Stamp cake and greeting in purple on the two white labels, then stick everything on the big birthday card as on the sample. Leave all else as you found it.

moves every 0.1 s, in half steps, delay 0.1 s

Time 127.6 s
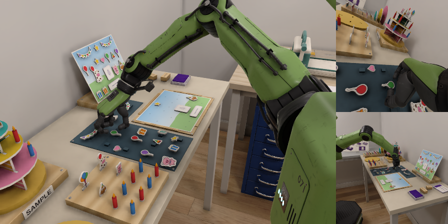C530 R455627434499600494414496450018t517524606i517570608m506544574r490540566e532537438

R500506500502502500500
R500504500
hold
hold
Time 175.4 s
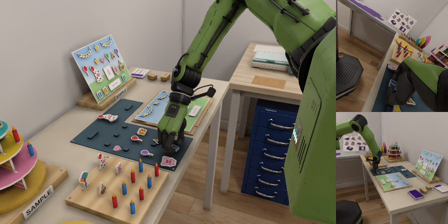C530 R505628414502600494452496413010t517529607i518564608m506543574r490540566e550520446

Rt500501500i500499500
Rt500501499i500498499m500500499
Rt501503498i501496498m500500497r500500497
hold
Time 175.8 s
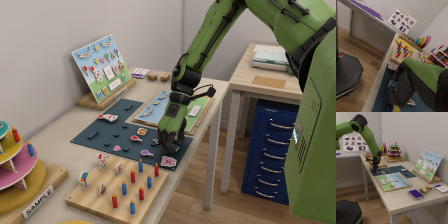C530 R505628414502600494452496413009t517529607i518563608m506543574r490540566e550520446

Rt500504498i501494497m500500497r500500497
Rm500500497r500500497
Rm500500497
Rm500500497r500500497
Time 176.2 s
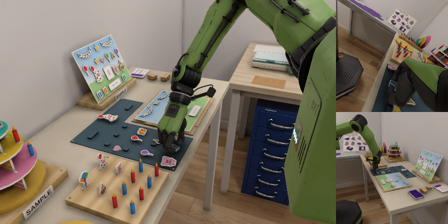C530 R505628414502600494452496413009t518529607i518563608m506543569r490541561e550520446

hold
R500496500m500500497r500501498
R500484500e500484500
R500474500e500474500
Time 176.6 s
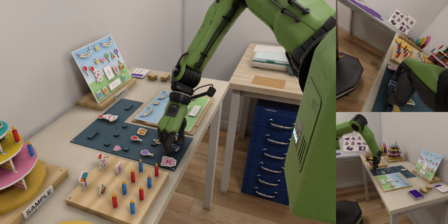C530 R504627414502600494451496413009t518529607i518563608m506543566r490541558e550520446

R500474498m500501499r500501499e500474500
R500486498e500486500
R500496500
hold
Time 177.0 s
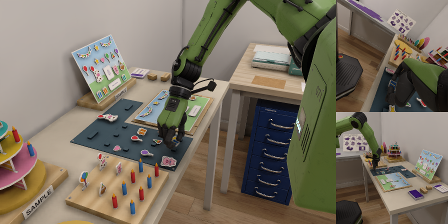C530 R505623413502600495452496413010t518529607i518563608m506544565r490542557e550515446

hold
hold
R500492504496498500500
R499486512492496499500
R499484524492494499500
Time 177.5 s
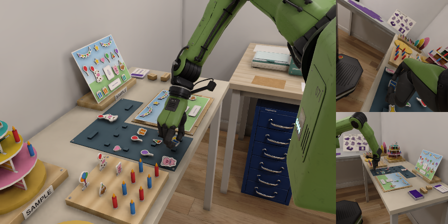C530 R504623414502600493452495412010t518529607i518563608m506544565r490542557e551516446

R500488538492492499500
R505490563492488499500
R514492588492484499500
R527498600496482500500
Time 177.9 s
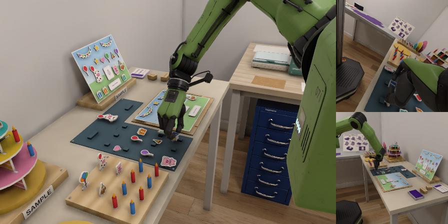C530 R505620422503599487457490410010t518529607i518563608m506544565r490542557e551517447

R537508597498482502500
R540514575500486502500
R534516552502492500500
R519510528504496500500
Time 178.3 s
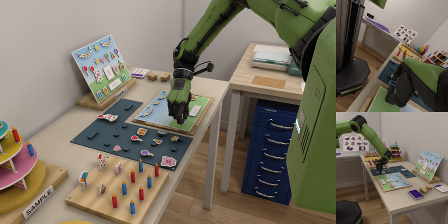C530 R512621441503599484469486406010t518529607i518563608m506544565r490542557e552522448

hold
R500502500
hold
hold
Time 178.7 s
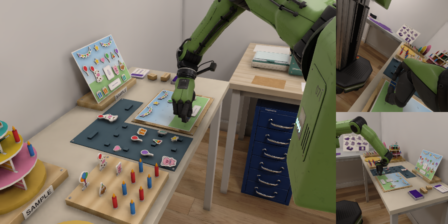C530 R514622445503599486470488405010t518529607i518563608m506544565r490542557e552523448

hold
R496510498504500500500
R494522497510502501500
R496524498510502501500
R500520500508502501500
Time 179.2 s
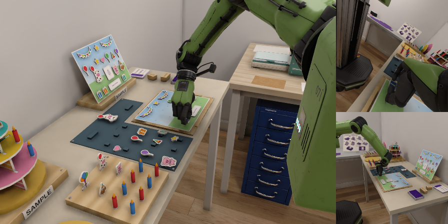C530 R514624445503599489470491405010t518529607i518563608m506544565r490542557e551523448

R500516500506500501500
R500512500504500500500
hold
R500504500502500500500
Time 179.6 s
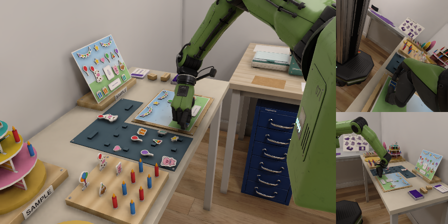C530 R514628445503600494469496405010t518529607i518563608m506544565r490542557e551524448

hold
R500502500
R500502500
R500504500t498503498
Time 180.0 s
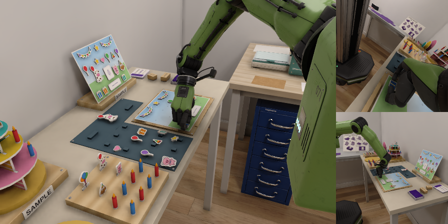C530 R514629445503600495469496405010t518529607i518563608m506544565r490542557e551524448

hold
hold
hold
R500500498i501495498
R500498498t499501500i500498500
